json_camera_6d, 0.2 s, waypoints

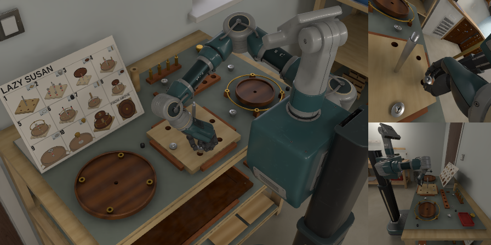R 54 78 1339, 0 72 70, 100 -6 6, 19, tips 15 30 124, 24 64 125, 6 64 125, -10 43 56, -22 42 51. Base. Camera 1066, 0 -71 -70
{"arm": {"position": [0.054, 0.078, 1.339], "rotation": [-0.088, -0.696, 0.712, 0.996, -0.060, 0.065], "gripper": 0.019, "thumb": [0.015, 0.030, 0.124], "index": [0.024, 0.064, 0.125], "middle": [0.006, 0.064, 0.125], "ring": [-0.010, 0.043, 0.056], "little": [-0.022, 0.042, 0.051]}, "base": [0.000, 0.000, 0.000]}

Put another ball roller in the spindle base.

{"arm": {"position": [0.050, 0.082, 1.338], "rotation": [-0.100, -0.700, 0.707, 0.995, -0.063, 0.078], "gripper": 0.005, "thumb": [0.017, 0.046, 0.119], "index": [0.022, 0.056, 0.122], "middle": [0.006, 0.057, 0.122], "ring": [-0.010, 0.043, 0.055], "little": [-0.021, 0.042, 0.051]}, "base": [0.000, 0.000, 0.000]}
